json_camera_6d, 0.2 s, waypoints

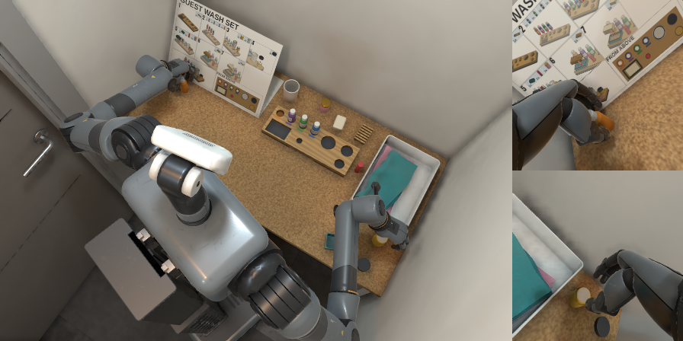R 410 197 1320, -1 36 93, 93 35 -13, 42, tips 17 18 124, 26 76 125, 6 76 124, -15 76 121. L -269 -327 1578, 0 37 93, -60 74 -30, 44, tips 17 -17 124, 26 -77 125, 6 -77 125, -15 -77 121. Base. Camera 1408, 0 -36 -93
{"right": {"position": [0.410, 0.197, 1.320], "rotation": [0.372, -0.864, 0.340, 0.928, 0.349, -0.130], "gripper": 0.042, "thumb": [0.017, 0.018, 0.124], "index": [0.026, 0.076, 0.125], "middle": [0.006, 0.076, 0.124], "ring": [-0.015, 0.076, 0.121]}, "left": {"position": [-0.269, -0.327, 1.578], "rotation": [0.800, 0.557, -0.220, -0.599, 0.743, -0.297], "gripper": 0.044, "thumb": [0.017, -0.017, 0.124], "index": [0.026, -0.077, 0.125], "middle": [0.006, -0.077, 0.125], "ring": [-0.015, -0.077, 0.121]}, "base": [0.000, 0.000, 0.000]}

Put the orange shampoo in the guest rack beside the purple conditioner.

{"right": {"position": [0.410, 0.197, 1.320], "rotation": [0.372, -0.864, 0.340, 0.928, 0.349, -0.130], "gripper": 0.042, "thumb": [0.017, 0.018, 0.124], "index": [0.026, 0.076, 0.125], "middle": [0.006, 0.076, 0.124], "ring": [-0.016, 0.076, 0.121]}, "left": {"position": [-0.269, -0.328, 1.578], "rotation": [0.802, 0.557, -0.217, -0.598, 0.745, -0.296], "gripper": 0.044, "thumb": [0.017, -0.017, 0.124], "index": [0.026, -0.077, 0.125], "middle": [0.006, -0.078, 0.125], "ring": [-0.015, -0.078, 0.121]}, "base": [0.000, 0.000, 0.000]}
